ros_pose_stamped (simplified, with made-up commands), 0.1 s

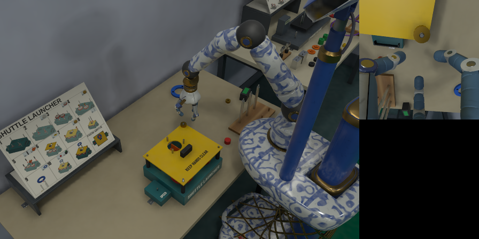R 457 184 928, 0 0 -100, 98 -21 0, 52, tips 0 -33 147, 31 17 146, -29 17 147. Base. Camera -418 936 2022, 56 -44 -70, -62 -78 0
pose: {position: {x: 0.4573, y: 0.1844, z: 0.9281}, orientation: {x: -0.779, y: -0.627, z: 0.000, w: 0.001}}
gripper: {position: 0.0523}
thumb: {thumb_x: 0.0000, thumb_y: -0.0330, thumb_z: 0.1468}
index: {index_x: 0.0309, index_y: 0.0174, index_z: 0.1461}
middle: {middle_x: -0.0294, middle_y: 0.0169, middle_z: 0.1470}
base: {forward: 0.0000, left: 0.0000, turn_left: 0.000}

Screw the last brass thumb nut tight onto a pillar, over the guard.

pose: {position: {x: 0.4720, y: 0.1295, z: 0.9355}, orientation: {x: -0.743, y: -0.669, z: 0.001, w: 0.003}}
gripper: {position: 0.0525}
thumb: {thumb_x: 0.0000, thumb_y: -0.0335, thumb_z: 0.1468}
index: {index_x: 0.0300, index_y: 0.0173, index_z: 0.1460}
middle: {middle_x: -0.0302, middle_y: 0.0171, middle_z: 0.1470}
